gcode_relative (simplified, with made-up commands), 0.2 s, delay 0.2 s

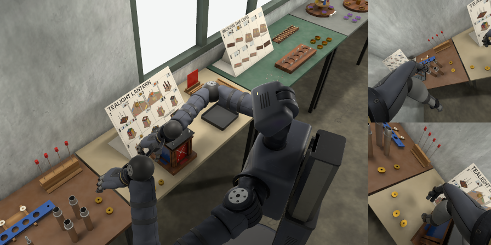R 526 47 150, 0 0 -100, 100 10 0, 40, tips 15 19 124, 23 74 125, 6 74 125, -10 40 66, -21 39 60. L 443 344 347, 0 0 -100, -100 0 0, 96, tips 15 12 123, 21 -106 124, 4 -106 125, -13 -107 122, -28 -104 102. Base. Camera -26 826 1287, 32 -64 -70, -90 -45 0

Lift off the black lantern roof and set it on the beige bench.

T1 G91 G1 X-8.1 Y-43.0 Z28.6 A0.2 B-0.4 C2.1 S40.2
